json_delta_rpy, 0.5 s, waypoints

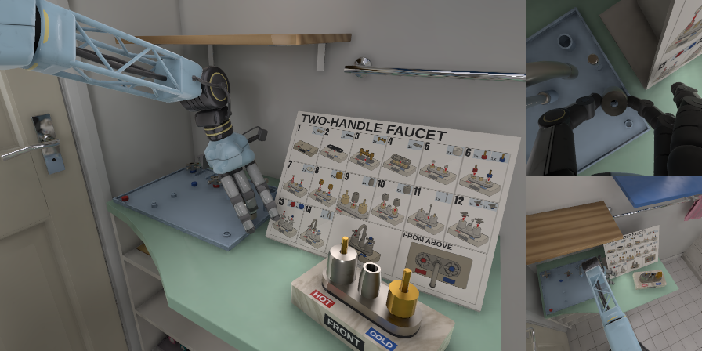R 766 59 884, 23 -17 -96, -52 -86 3, 41, tips 0 -33 176, 30 102 173, 0 31 178, -30 103 173. Camera 249 -393 1250, 72 56 -40, 61 -79 -1

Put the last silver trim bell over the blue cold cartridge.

{"arm": {"position": {"x": -35.6, "y": -79.6, "z": 60.8}, "rotation": {"roll": 0.5, "pitch": 2.2, "yaw": 14.9}, "grip": 0.17, "thumb": {"thumb_x": 0.0, "thumb_y": 13.8, "thumb_z": -3.9}, "index": {"index_x": 0.0, "index_y": -6.5, "index_z": 2.5}, "middle": {"middle_x": 0.0, "middle_y": -20.8, "middle_z": -6.0}, "ring": {"ring_x": 0.0, "ring_y": -7.6, "ring_z": 3.8}}}
